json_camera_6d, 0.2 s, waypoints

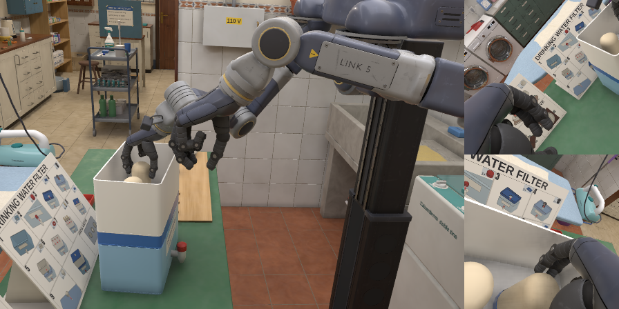R -238 42 1087, -6 93 37, -90 -21 39, 52, tips 15 13 125, 24 80 125, 5 79 125, -10 43 56, -22 42 51. L -52 10 699, -6 92 38, 97 15 -21, 20, tips 15 -30 124, 24 -65 126, 6 -65 126, -10 -40 66, -21 -39 59. Base. Camera 740, 6 -93 -37
{"right": {"position": [-0.238, 0.042, 1.087], "rotation": [-0.439, 0.311, -0.843, -0.896, -0.214, 0.389], "gripper": 0.052, "thumb": [0.015, 0.013, 0.125], "index": [0.024, 0.080, 0.125], "middle": [0.005, 0.079, 0.125], "ring": [-0.010, 0.043, 0.056], "little": [-0.022, 0.042, 0.051]}, "left": {"position": [-0.052, 0.010, 0.699], "rotation": [0.253, -0.352, 0.901, 0.966, 0.146, -0.214], "gripper": 0.020, "thumb": [0.015, -0.030, 0.124], "index": [0.024, -0.065, 0.126], "middle": [0.006, -0.065, 0.126], "ring": [-0.010, -0.040, 0.066], "little": [-0.021, -0.039, 0.059]}, "base": [0.000, 0.000, 0.000]}

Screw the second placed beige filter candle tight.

{"right": {"position": [-0.238, 0.042, 1.089], "rotation": [-0.011, 0.373, -0.928, -0.998, -0.060, -0.013], "gripper": 0.054, "thumb": [0.016, 0.011, 0.125], "index": [0.024, 0.082, 0.125], "middle": [0.006, 0.081, 0.125], "ring": [-0.010, 0.042, 0.061], "little": [-0.021, 0.040, 0.056]}, "left": {"position": [-0.052, 0.009, 0.700], "rotation": [0.253, -0.351, 0.902, 0.966, 0.145, -0.214], "gripper": 0.020, "thumb": [0.015, -0.030, 0.124], "index": [0.024, -0.065, 0.126], "middle": [0.006, -0.065, 0.126], "ring": [-0.010, -0.040, 0.066], "little": [-0.021, -0.039, 0.059]}, "base": [0.000, 0.000, 0.000]}
